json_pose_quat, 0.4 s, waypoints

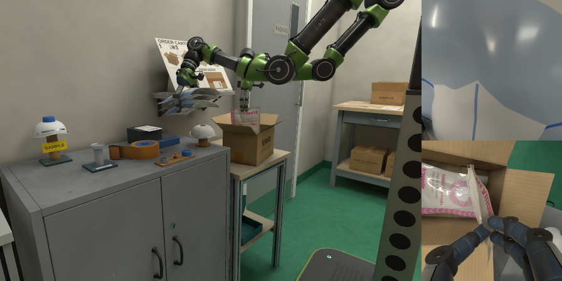R 564 102 272, -8 26 -96, -35 90 27, 0, tips 0 -10 147, 12 4 146, -12 4 148. L 617 434 307, -9 -1 -100, 8 100 -2, 96, tips 0 57 145, 12 -55 146, -12 -56 146. Base. Camera -89 1180 436, 61 -75 -25, -78 -63 -1
{"right": {"position": [0.564, 0.102, 0.272], "rotation": [0.014, 0.180, -0.974, -0.134], "gripper": 0.000, "thumb": [0.000, -0.010, 0.147], "index": [0.012, 0.004, 0.146], "middle": [-0.012, 0.004, 0.148]}, "left": {"position": [0.617, 0.434, 0.307], "rotation": [0.045, -0.043, -0.998, 0.008], "gripper": 0.096, "thumb": [0.000, 0.057, 0.145], "index": [0.012, -0.055, 0.146], "middle": [-0.012, -0.056, 0.146]}, "base": [0.000, 0.000, 0.000]}

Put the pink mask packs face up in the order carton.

{"right": {"position": [0.564, 0.102, 0.273], "thumb": [0.000, 0.002, 0.142], "index": [0.012, -0.002, 0.144], "middle": [-0.012, -0.004, 0.144]}, "left": {"rotation": [0.044, -0.042, -0.998, 0.008], "gripper": 0.081, "thumb": [0.000, 0.053, 0.145], "index": [0.012, -0.052, 0.147], "middle": [-0.012, -0.052, 0.147]}}
